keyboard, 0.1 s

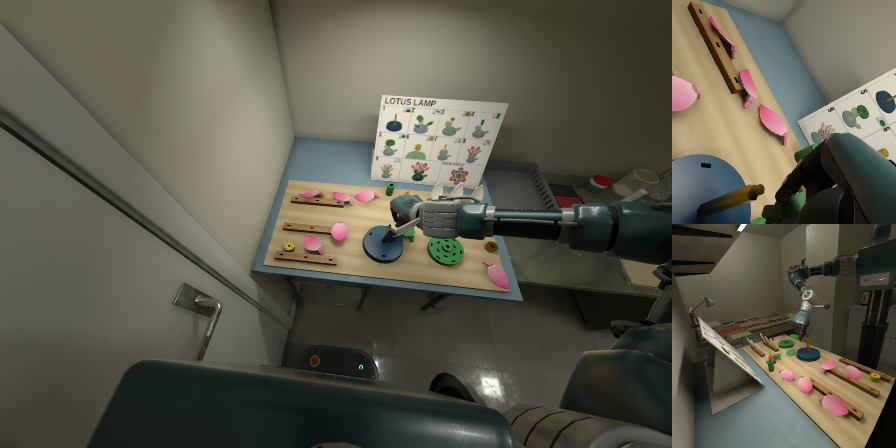R 185 565 359, 14 99 10, -36 -4 93, 2, tips 15 36 124, 15 62 125, 7 45 62, -10 42 56, -22 42 51. Base. Head 7 58. Camera 685, 0 85 53, 100 0 0

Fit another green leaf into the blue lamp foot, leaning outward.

> d3 f14 x2
